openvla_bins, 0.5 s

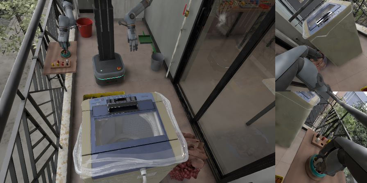R -607 -369 1382, -8 69 72, -4 72 -69, 2, tips 16 38 123, 25 61 125, 6 50 122, -14 43 56. L -60 -394 1380, -9 63 77, -29 -76 58, 96, tips 17 13 122, 29 -106 123, 6 -107 125, -18 -107 121. Base. Camera 1770, 9 -63 -77

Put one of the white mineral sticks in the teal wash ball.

128 132 133 128 128 128 0 128 128 128 128 128 128 128 128 128 128 128 128 128 128 128 128 128 128 255 128 128 128 128 128 128 128 128 128 128 128 128 128 128 128
